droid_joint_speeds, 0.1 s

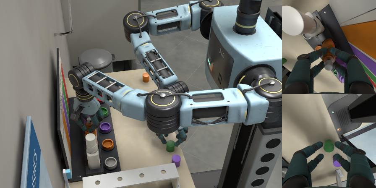R joints 86 7 -110 117 76 -74 -44, 262 36 858, 0 0 -100, -92 40 0, 28, tips 18 -22 131, 19 22 131, -19 22 131, -19 -22 131. L joints 87 2 -94 55 -90 85 22, 551 -7 934, 0 0 -100, 85 -52 0, 4, tips 20 9 130, 19 -11 130, -19 -11 130, -19 11 130. Torso joints 713. Base. Camera 510 823 1789, -13 -74 -66, -99 17 0

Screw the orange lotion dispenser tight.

[0.00, 0.00, 0.00, 0.00, 0.00, 0.00, 0.00, 0.75, 0.000, 0.000, 0.000, 0.000, 0.000, 0.000, 0.000, 0.000, 0.000, 0.000, 0.000, 0.000, 0.00, -0.01, 0.00, -0.02, 0.00, 0.01, -0.72, 0.94, 0.000, 0.090, 0.030, 0.000, -0.110, 0.030, 0.000, -0.110, 0.040, 0.000, 0.110, 0.040, 0.000, 0.000, 0.000, 0.00]
